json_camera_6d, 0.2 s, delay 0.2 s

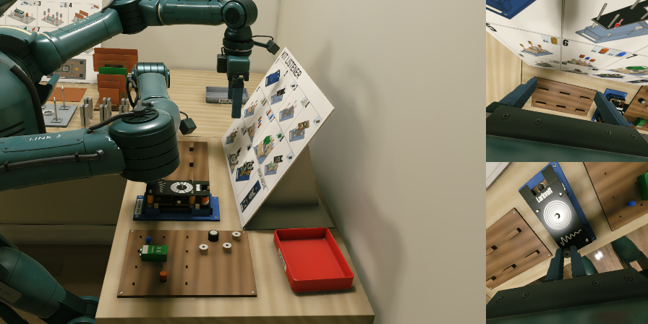R -189 28 1051, -7 89 46, -24 43 -87, 14. L -21 -139 1199, -7 89 46, 9 46 -88, 110. Base. Camera 584, 7 -89 -46
{"right": {"position": [-0.189, 0.028, 1.051], "rotation": [0.969, 0.170, -0.180, -0.237, 0.432, -0.870], "gripper": 0.014}, "left": {"position": [-0.021, -0.139, 1.199], "rotation": [0.993, 0.018, 0.115, 0.094, 0.464, -0.881], "gripper": 0.110}, "base": [0.000, 0.000, 0.000]}

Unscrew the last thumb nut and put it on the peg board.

{"right": {"position": [-0.189, 0.027, 1.051], "rotation": [0.735, -0.266, 0.624, 0.674, 0.382, -0.632], "gripper": 0.009}, "left": {"position": [-0.021, -0.139, 1.199], "rotation": [0.993, 0.018, 0.115, 0.094, 0.464, -0.881], "gripper": 0.110}, "base": [0.000, 0.000, 0.000]}
